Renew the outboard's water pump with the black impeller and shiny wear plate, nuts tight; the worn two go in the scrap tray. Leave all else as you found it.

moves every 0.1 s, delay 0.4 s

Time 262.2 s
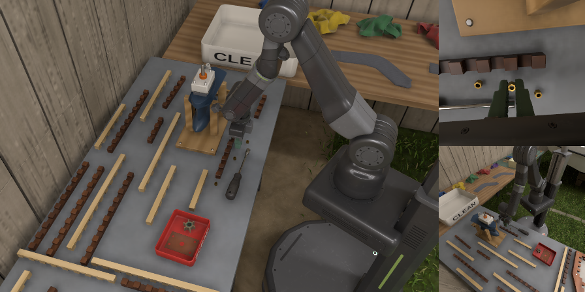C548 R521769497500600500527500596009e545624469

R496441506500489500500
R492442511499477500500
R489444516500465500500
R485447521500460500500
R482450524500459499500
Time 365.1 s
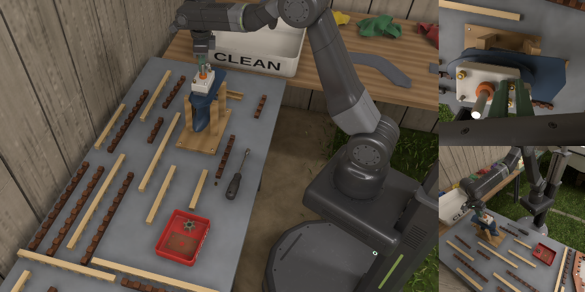C548 R489713531500600500522500598009e554619475

R501499500500555500500
R501499499500554500500
R501499499500554500500
R501499499500555500500
R501499499500555500500
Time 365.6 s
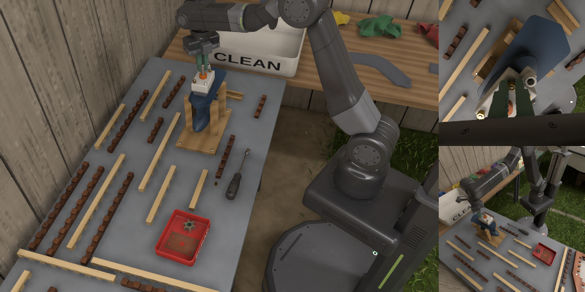C548 R489713531500600500596500529009e554619475

R501499500500555500500
R501499500500554500500
R501499500500554500500
R501499499500551500510
R501499499500532500504
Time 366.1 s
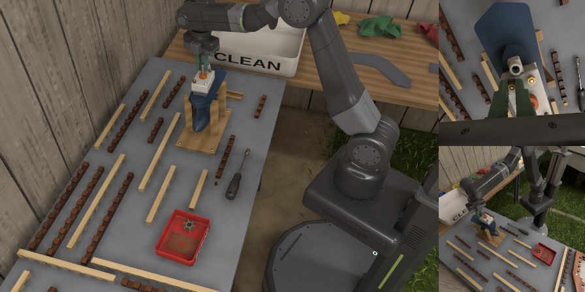C548 R489713531500600500573500432009e554619475

hold
hold
R501498500500496500500
R501495500500477500503
R501493500500456500500
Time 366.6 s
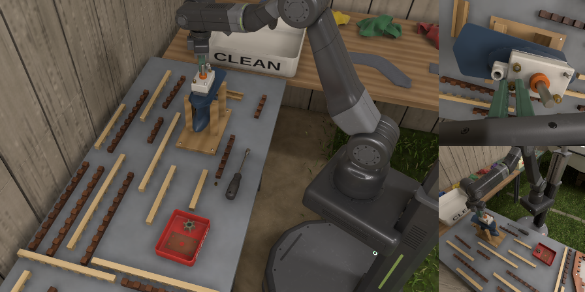C548 R489713531500600500502500400010e554619475

R501493499500447500500
R501496500500446500500
R501498500500445500500
R501499500500445500500
R501499499500446500500
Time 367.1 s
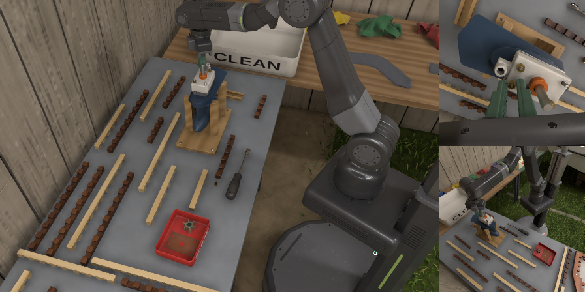C548 R489711531500600500536500407013e554619474

R501499499500446500500
R500499500500445500500
R500499500500445500500
R501500500500446500500
R502499499500446500500
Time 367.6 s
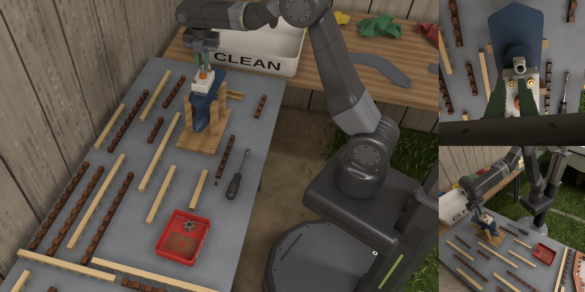C548 R489710531500600500600500494016e555618474

R501499499500445500500
R501499499500445500500
R501500500500446500500
R501499500500446500500
R501499500500445500500
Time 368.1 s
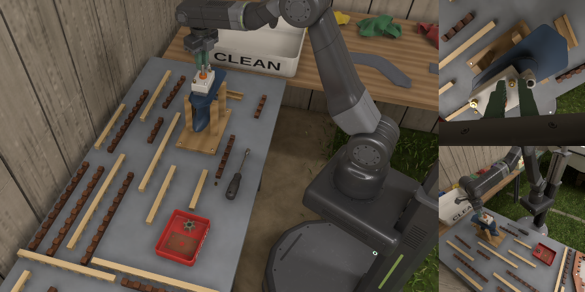C548 R489710531500600500555500584016e555618474

R501499499500445500500
R501500499500446500500
R501502500500449500500
R501505500500468500500
R501506499500490500484
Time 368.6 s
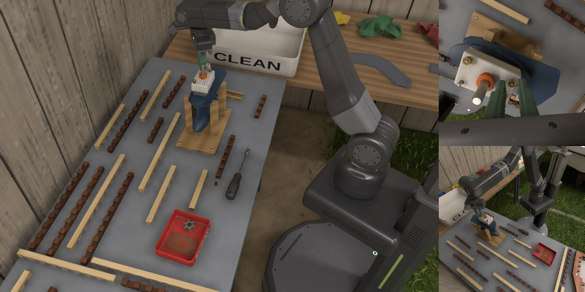C548 R489710531500600500455500589016e555619474

R501504499
hold
hold
hold
hold
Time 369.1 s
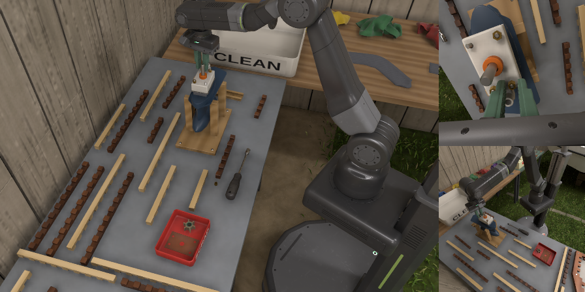C548 R489713531500600500413501548016e554619475

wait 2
R501499500500522500500
R501499500501545500500
R501499500501552500500
R501499500500553500500
R501499500500553500500
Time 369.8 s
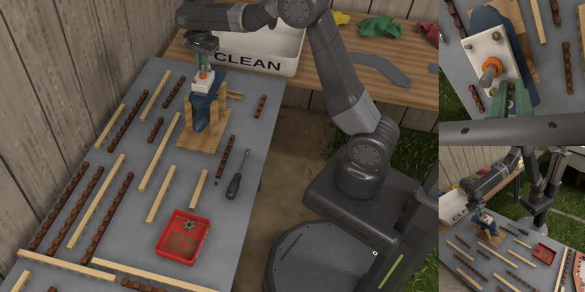C548 R489713531500600500415500553009e554619475

R501499499500553500500
R501499499500554500500
R501499499500553500500
R501499499500553500500
R501499499500553500500
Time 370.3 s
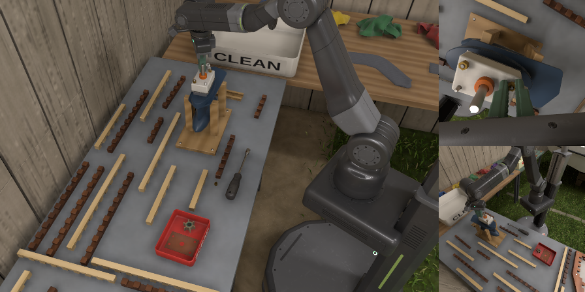C548 R489713531500600500489500599009e554619475

R501499499500553500500
R501499499500553500500
R501499499500553500500
R501499499500553500500
R501499499500553500500
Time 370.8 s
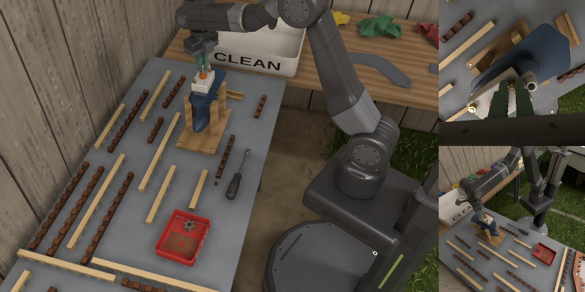C548 R489713531500600500585500553009e554619475

R501499499500554500500
R501499499500554500500
R501499499500553500500
R500499499500553500500
R500499499500551500500
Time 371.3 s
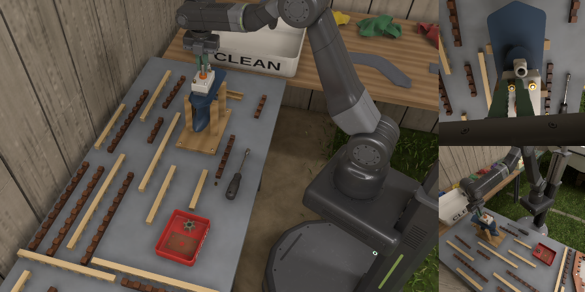C548 R489713531500600500590500456009e554619475

R500499499500542500500
R500499499500533500500
R501499499500529500500
R501499499500526500500
R501499499500516500500
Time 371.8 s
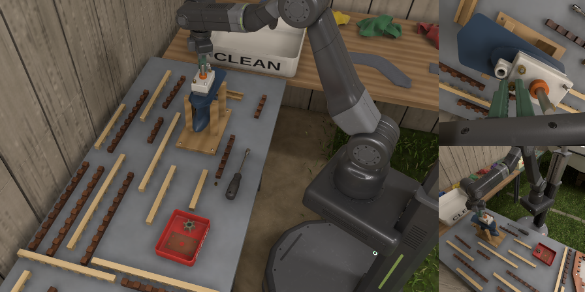C548 R489713531500600500520500402009e554619475

hold
hold
R501499499500501500510
R501499499500501500504
hold
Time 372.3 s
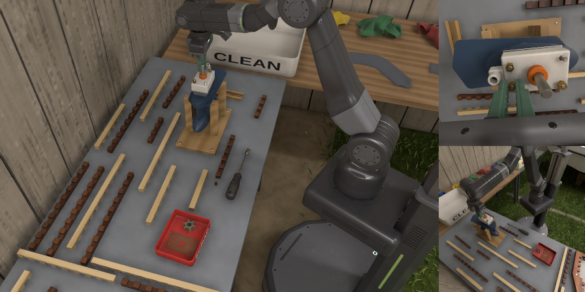C548 R489713531500600500471500404010e554619475

hold
hold
hold
hold
hold
hold
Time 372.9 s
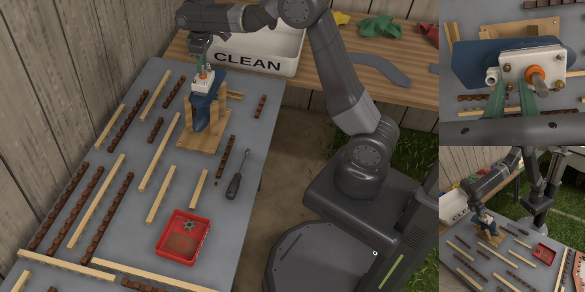C548 R489713531500600500471500404014e554619475

R501496500
R501493500
R501488500
R501484500500498500511
R501482500500490500500
R501480499500481500500
R501477494500471500500
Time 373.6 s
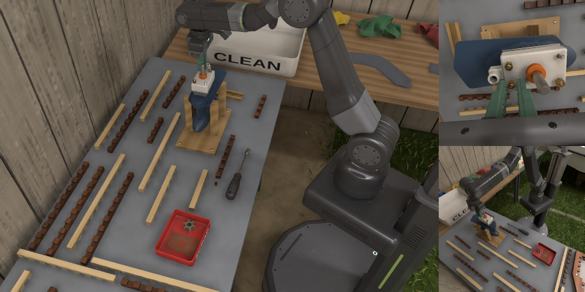C548 R489710531500600500470500404014e555619474

R502476488500463500500
R504481480500458500500
R506488472500455500500
R507496464500453500500
R507504460499453500500
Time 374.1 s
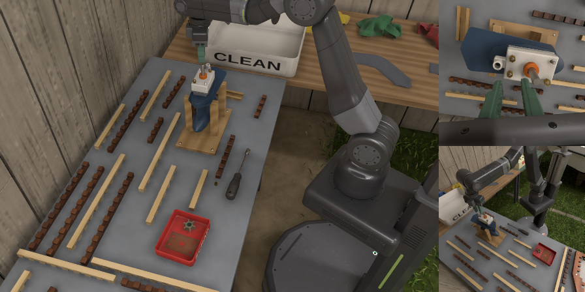C548 R489699529500600500513500401025e558615471

R506511460499452500500
R506516462500452500500
R507520463500452500500
R507523463499452500500
R507523464499452500500
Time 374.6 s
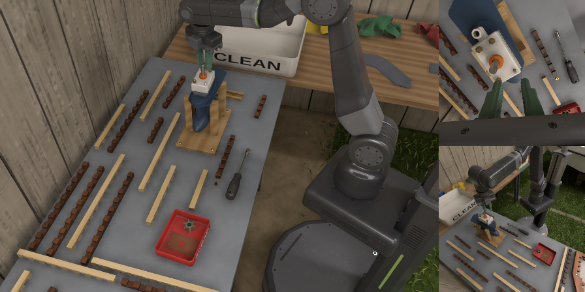C548 R492699509500600500586500449025e565609461

R507523464500452500500
R506523464500452500500
R506524465500452500500
R507525467499452500500
R506527468499452500500
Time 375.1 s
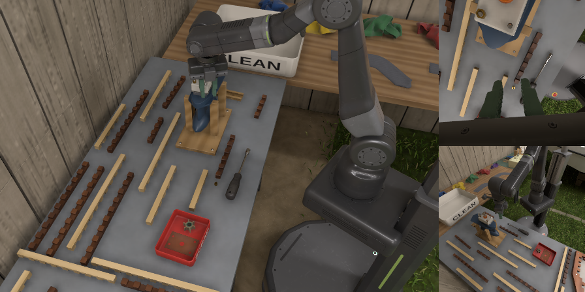C548 R496711489500600500593500538025e568607453

R505529470500452500500
R505531472500452500500
R506533474499452500500
R505535476499452501500
R504537480500452501500
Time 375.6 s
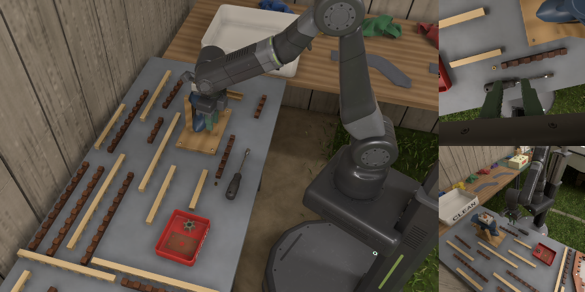C548 R499725472500600500534500594025e566607448

R503538484500452500500
R503539489500453500500
R502538493500455500500
R502532496500462500500
R501526498499471500500
